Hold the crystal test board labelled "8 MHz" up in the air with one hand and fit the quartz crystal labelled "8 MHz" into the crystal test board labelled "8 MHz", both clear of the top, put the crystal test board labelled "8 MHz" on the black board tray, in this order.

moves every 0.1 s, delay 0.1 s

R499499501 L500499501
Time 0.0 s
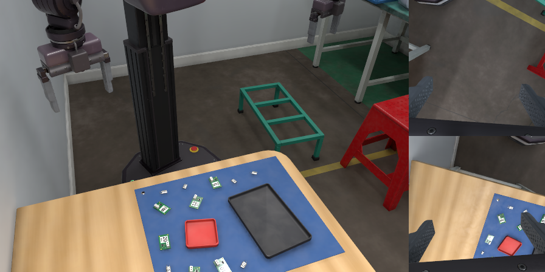C540 R440610405500600500577500563110e390522458 L601628528500600500577500563110e585529595

R499497501 L499497501
R500491502e502491498 L499491501e500491498
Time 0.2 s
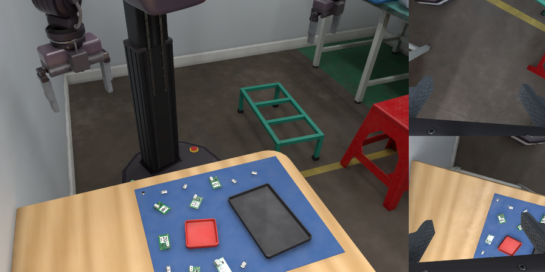C540 R440610405500600500577500563110e390522458 L601628528500600500577500563110e585529595

R500483502e502483498 L500484501e501483497
R499477502e502478499 L500478502e500478498
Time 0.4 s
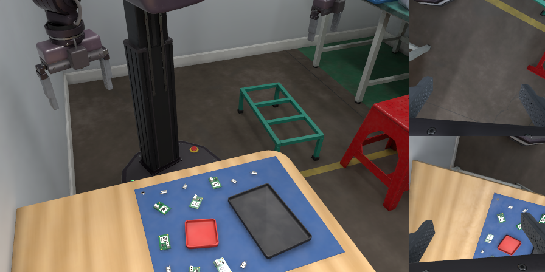C540 R440608405500600500577500563110e390521458 L601626528500600500577500563110e585528596

R499473502e503477500 L499473502e499477499
R499476501e503478499 L499476501e500479498
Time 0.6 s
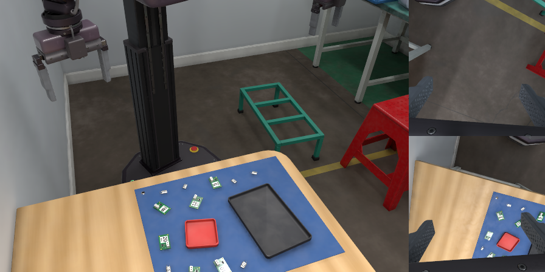C540 R440601405500600500577500563110e390516458 L601620528500600500577500563110e585523596

R500479501e503479498 L500480501e501480497
R500481501e503479498 L500480501e501479497
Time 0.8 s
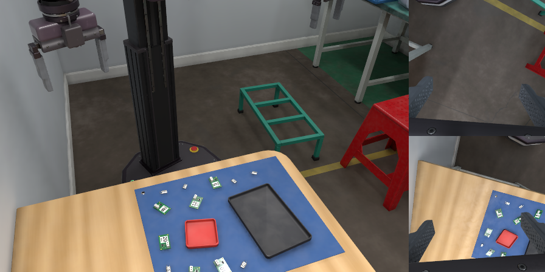C540 R440596405500600500577500563110e390511459 L601615528500600500577500563110e584518596

R500480501e502479498 L500480501e500479497
R499480501e502480498 L499480501e500479497
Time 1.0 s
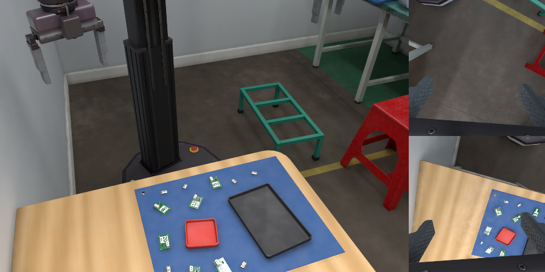C540 R440593405500600500577500563110e390506459 L601611528500600500577500563110e584514596

R499483502e502481498 L499483501e501481497
R499490502e502486497 L499490502e502486496
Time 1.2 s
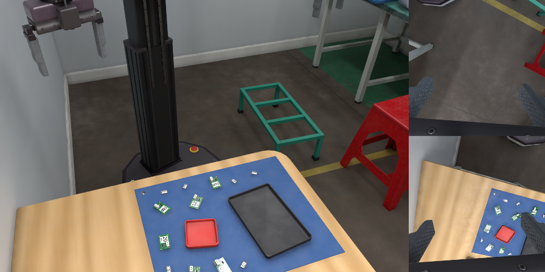C540 R440588405500600500577500563110e390502459 L601606528500600500577500563110e584509596

hold
L500500501
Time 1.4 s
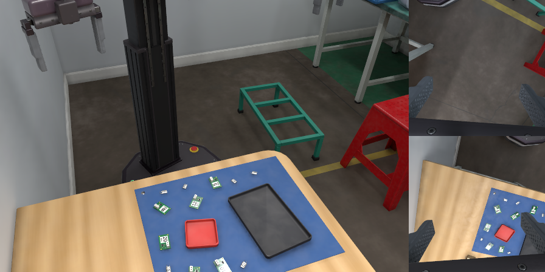C540 R440586405500600500577500564110e390499458 L601605528500600500577500563110e585506596

hold
R499498501
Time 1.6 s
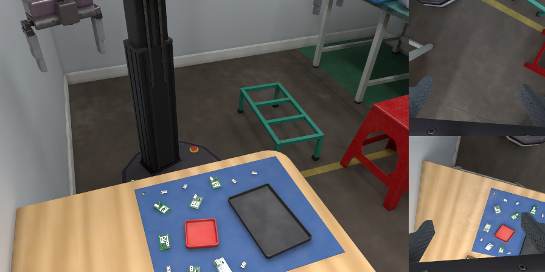C540 R440586405500600500577500564110e390499458 L601605528500600500577500563110e585506595

hold
B502499502
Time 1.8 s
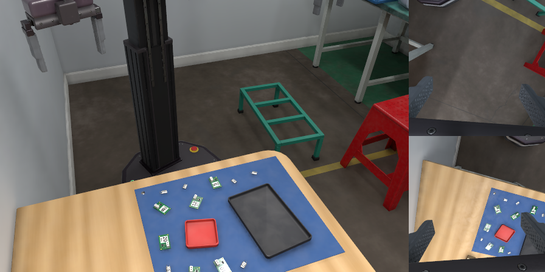C540 R440586405500600500577500564110e390499458 L601605528500600500577500563110e585506595

B508495507
B518489515
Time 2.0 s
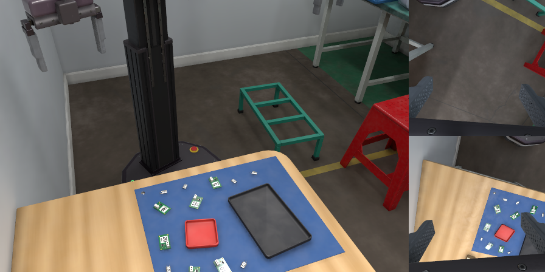C540 R440586404500600500577500564110e390499458 L601605529500600500577500564110e585506595

B527483523
B534478530
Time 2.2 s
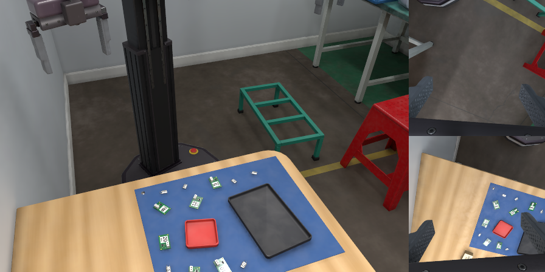C540 R445585399500600500575500566110e393499452 L602605528500600499575501566110e585506593

B540475534
B544473537
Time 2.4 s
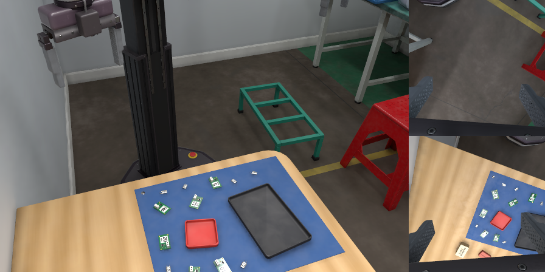C540 R455586388500600500572500570110e399499440 L605605524500600500572500570110e584505590

B546472540
B546473540
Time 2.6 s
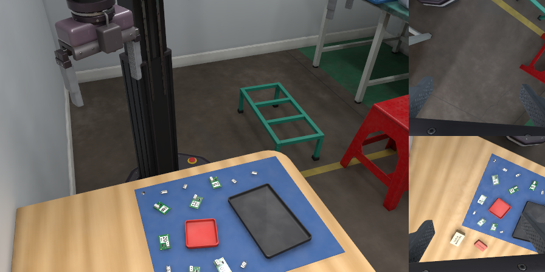C540 R466587375500600500568500574110e407499425 L608605520500600500568500574110e583505585

B545474539
B541475535
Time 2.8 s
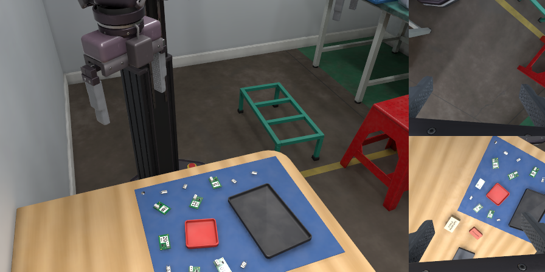C540 R476586366500600500564500577110e417499410 L611605518500600500564500577110e583506581

B535478531
B528483524
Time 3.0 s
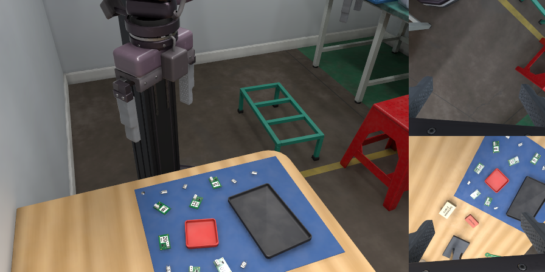C540 R491586354500600500558500581110e427499396 L615605515500600500559500581110e583506577

B520488517
B511493510
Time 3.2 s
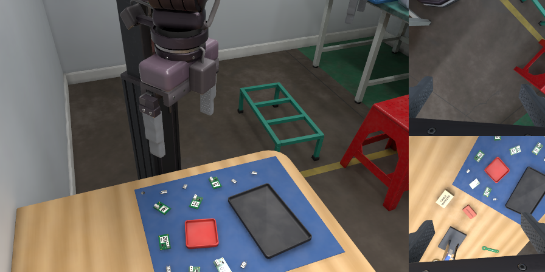C540 R499587348500600501556499583110e434499387 L618605513500600500556500583110e582506574

hold
hold
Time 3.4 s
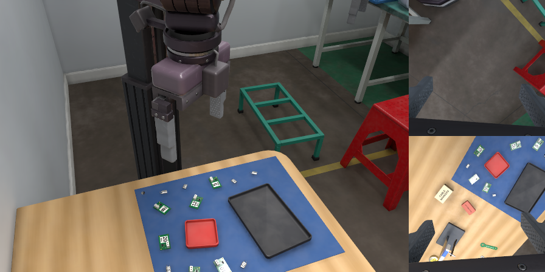C540 R502587347500600501555500584110e437499384 L618605513500600500555500584110e582506574

hold
hold
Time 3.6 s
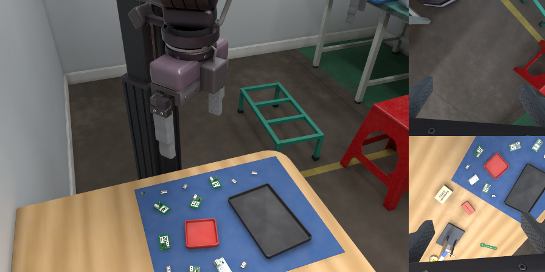C540 R501586348500600500555500584110e437499384 L618605514500600500555500584110e582506574

hold
hold
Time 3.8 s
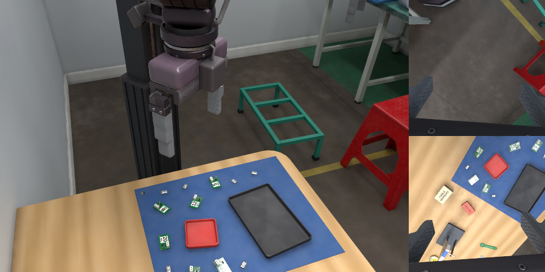C540 R501586348500600500555500584110e438499384 L618605514500600500555500584110e583506573

hold
hold
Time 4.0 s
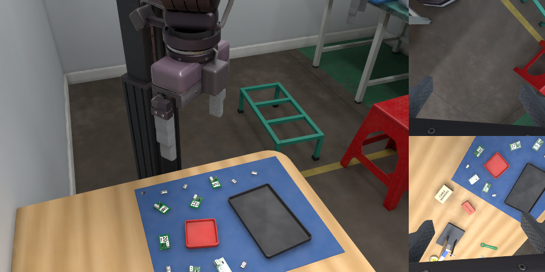C540 R502586347500600500555500584110e438499384 L618605513500600500555500584110e583506573

hold
R497501503500496499460e503495502 L496501499497502500460
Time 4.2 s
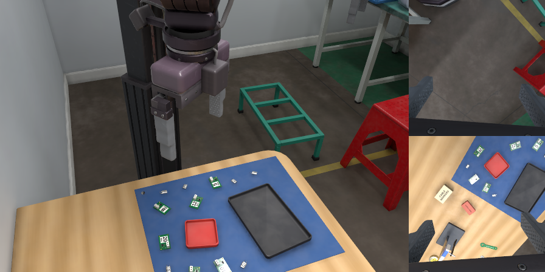C540 R501586347500600500555500584110e438499384 L618605513500600500555500584110e583506573

R497505504500491499460e503492504 L492505495493505501460
R495510506500484498460e498496504 L487508492488509501460
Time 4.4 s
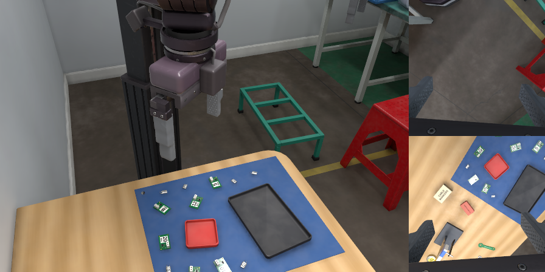C540 R501587348501600500551499586110e438498384 L617605513500600497557503582110e582506574

R493513508500478497500 L482510489483512501500
R492515510500475497460 L479511487481513501460
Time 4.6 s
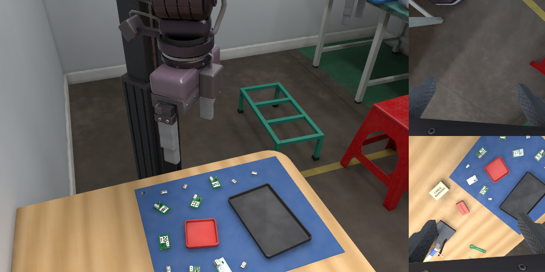C540 R500590349502600501538498592095e437497385 L614608510498599486563512577095e581510579

R491516511500473497466e488510499 L478511486481513501460
R491517510500473496500 L480511485483513499460
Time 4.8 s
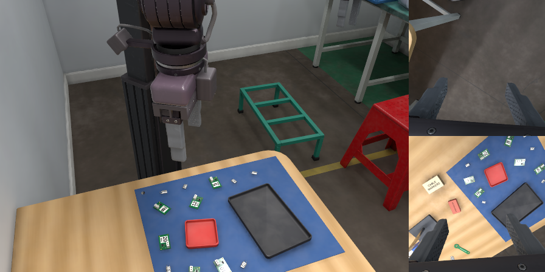C540 R498593351504600502519498598066e434498386 L609610507495596472570523567066e578518587

R492518509500473496500 L481510485484512498462
R492518508499473496500 L482510486485511497500
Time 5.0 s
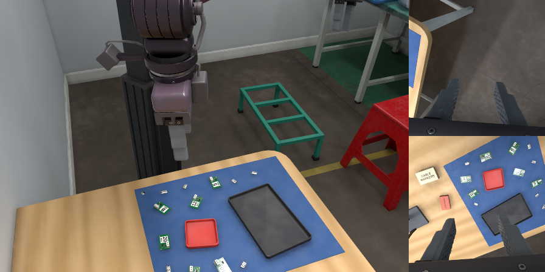C540 R496597353507600503497497600053e431501386 L605613503493592461577530556037e575526592

R492517509498474496500 L483511488486510496500
R492517510498474496500 L483510488487510495500
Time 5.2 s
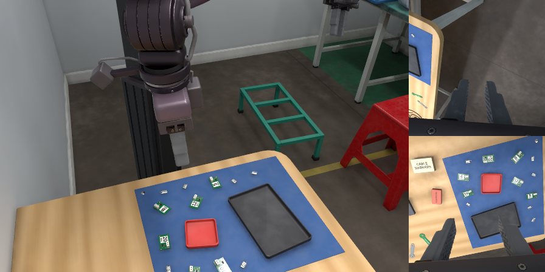C540 R495602355509599504477499597053e429502386 L601615500492587451582534546021e571536596

R492517510498474495500 L482511487488510495500
R493517509497474495500 L481511486489510493500
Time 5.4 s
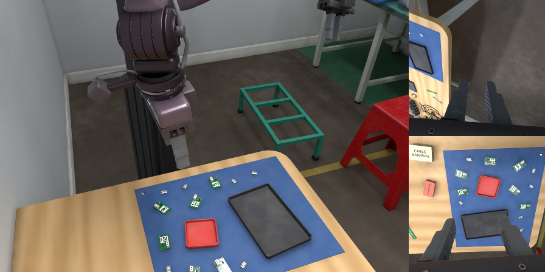C540 R493606357512599505457501590053e427502387 L598618497491582443587534536021e567545599

R493518509496474495500 L481511485490510491500e490513504
R492518509495475494500 L482512485491510491500e495506502
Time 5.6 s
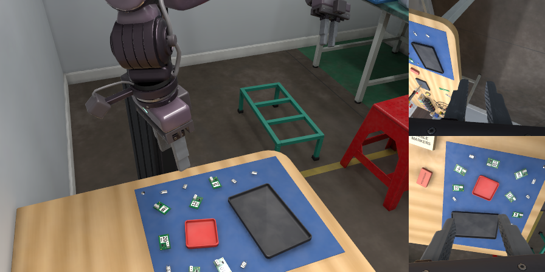C540 R492610359515599505440505580053e426502388 L594620493491578437591531527021e564551600

R493518509494475494500 L482512485491511490500e498504500
R493518510494475495500 L483511485493510490500e502503498
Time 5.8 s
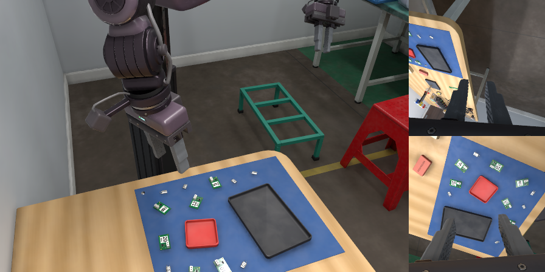C540 R490614361519598504426511567053e425501389 L590623489492574433595526517021e562552600

R493517510494476495500 L483511486495509490500
R494517509493477494500 L485510487496509489500
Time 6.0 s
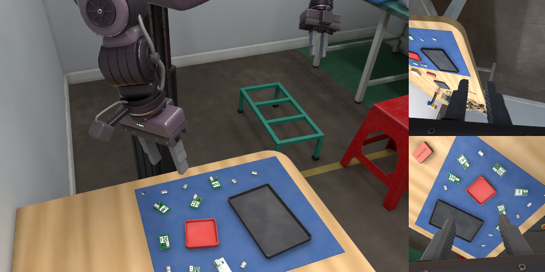C540 R489618363522598504415517550053e424501390 L586626486492571431598519509021e563553600

R494517509492478495500 L485510487498508489500
R494517510491478495500 L485511487499508489500
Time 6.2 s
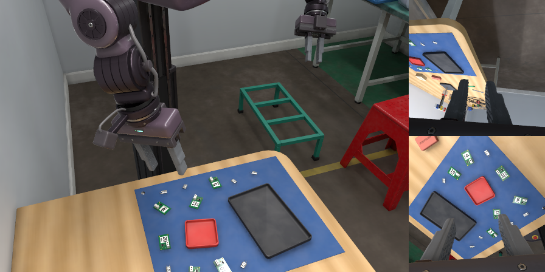C540 R488622364525597502409523534053e424501390 L583628483493570429599511501021e562555599

R494517510491478495500 L485511486499509488500
R494516509491478496500 L484511485501510488500
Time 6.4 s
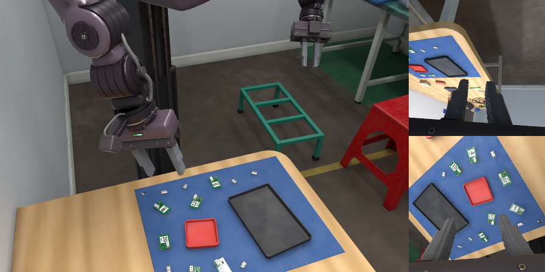C540 R487626366529596500405528516053e424501390 L580631479495570429600502495021e562561598

R495516510490479497500 L484512484503510487500
R495516510490480497500 L484513483504511486500
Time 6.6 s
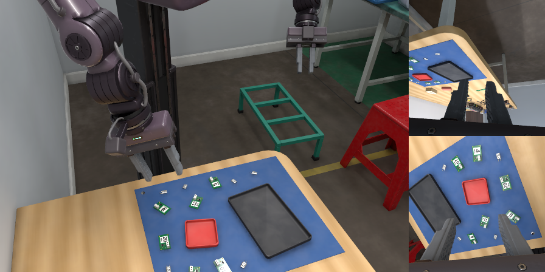C540 R485630368532595498405532498053e424501389 L576633475496572431599492487021e561567596

R495516509490480498500 L483513482505512485500
R495515509489480498500 L483513482505512485500
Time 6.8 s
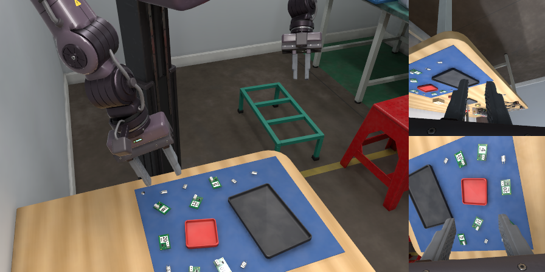C540 R484634370534594496407533481053e425503388 L573637471499575433596482478021e560574593

R495515510489480499500 L483514482506512486500
R496515509490480500500 L484514482508513486500
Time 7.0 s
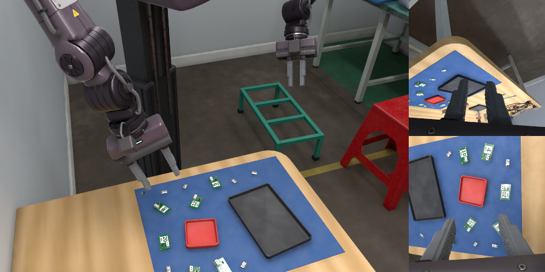C540 R483637372536593494412531464053e425504387 L569640467501577437591472468021e560580588

R497515510490480501500 L485514481509514486500
R496514509489479502500 L485514481510514487500
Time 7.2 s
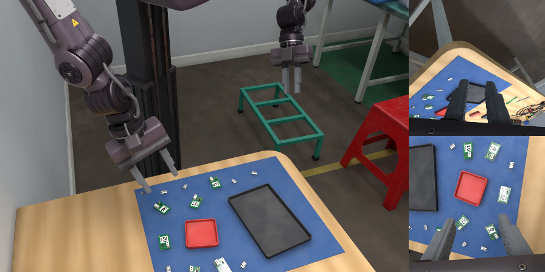C540 R483640374536593493417529452053e426507385 L567642463503580440585467459021e560587582

R496514510489479502500 L484515480511515487500
R496515510490479503500 L483516479511516487500
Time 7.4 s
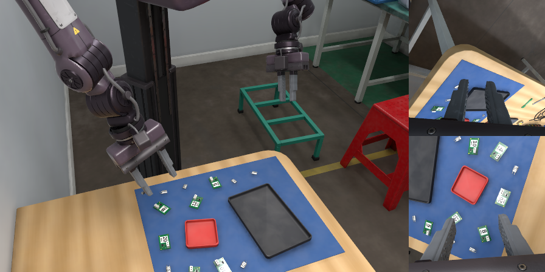C540 R482644376536593490428521434053e426509384 L563646458506585448574462445021e561592574

R497515510490478504500 L483517478512517488500
R497514510490477505500 L484517478513518489500
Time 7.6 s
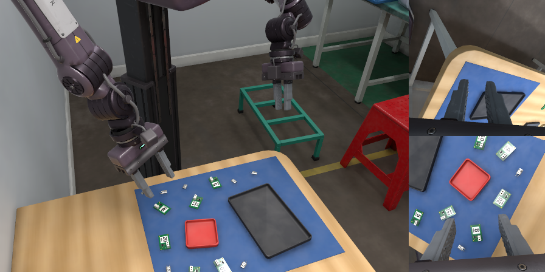C540 R481647377536593489437516424053e427512382 L560649454507588453565460435021e562597564

R497514510491476507500 L484516477513519489500
R497515510491475508500 L484515478512518491500
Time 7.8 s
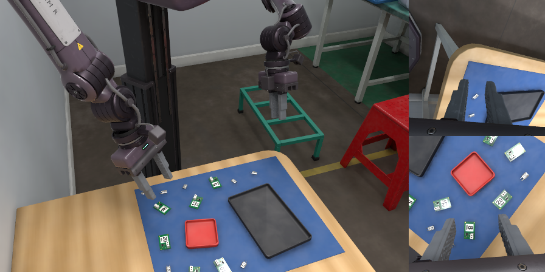C540 R480651380534593488455505411053e427516381 L555654447510593463548463420021e562601552

R498515511492474508500 L485515479511517493500
R498515511493473509500 L486514481511517494500
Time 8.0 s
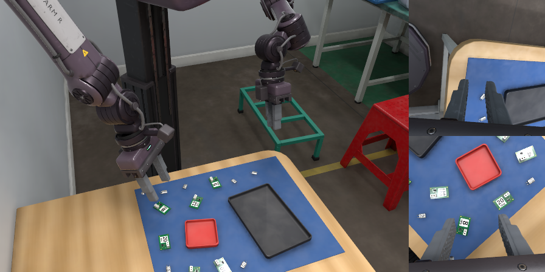C540 R480655382530595488473497404053e427520380 L552658441511595471534468411021e561603540

R497515511494471511500 L487514481511517495500
R497515511495470511500 L488514482510516496500
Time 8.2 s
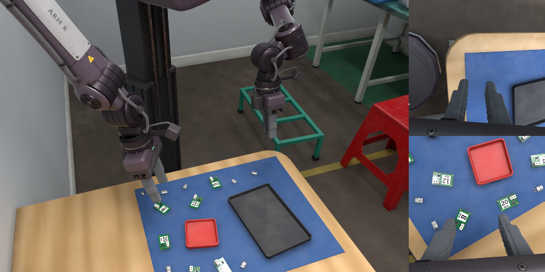C540 R480659384526596489495490401053e426524379 L549661437512597477520475405021e560603530

R498515511495469512500 L488513483509515496500
R499515512497468512500 L489512484509514497500
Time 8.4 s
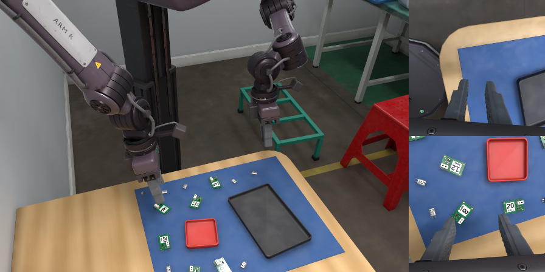C540 R479662386519598491519487403053e426529378 L546665432513598484507483402021e559602521

R498515511499468513500 L490511484508514498500
R498514510500469513500 L490510485507513499500
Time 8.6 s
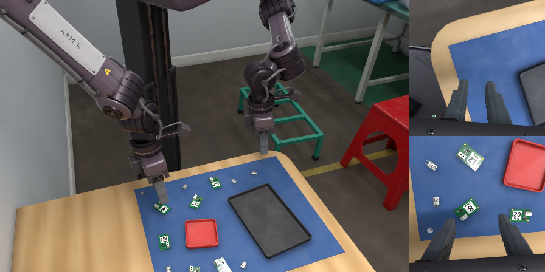C540 R479666388512599493544488411053e425535378 L544667428513598489496489401021e557601512

R498513510501471512500 L491509487507512499500
R499509508501477509500 L493506491505509499500
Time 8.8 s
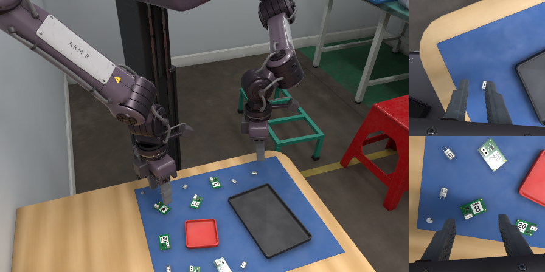C540 R478669390504600495565494424053e425543379 L542670425513599494486495401021e556598505

R499506506500485506500 L495503494503505499500
R500502503500493503500 L498501498501503500500
